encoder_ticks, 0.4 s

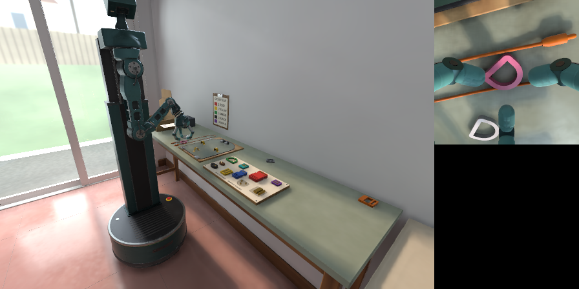R joints -98 -8 137 -31 -100 -142, 102 262 25, 1 0 -100, -69 -72 0, 48, tips 0 -32 137, 28 16 136, -28 16 136. Torso joints 607. Base. Camera 1218 -286 463, -75 56 -36, 59 80 0
935,1957,3604,1693,913,435,48,0,-32,137,28,16,136,-28,16,136,607,0,0,2048

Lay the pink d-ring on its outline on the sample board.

935,1929,3556,1697,980,474,48,0,-32,137,28,16,136,-28,16,136,607,0,0,2048
